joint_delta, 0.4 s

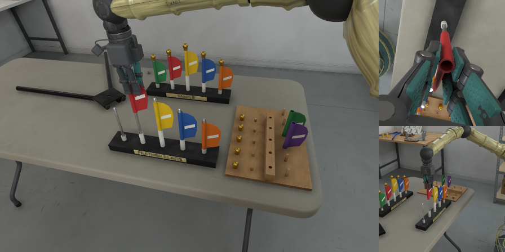R joints 122 11 57 69 129 82 -4, 869 20 1017, -2 -2 -100, 76 -65 0, 15. Torso joints 495. Camera 235 129 1394, 68 -31 -66, -45 -89 -5

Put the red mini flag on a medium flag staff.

R463504474537477434518485 T502
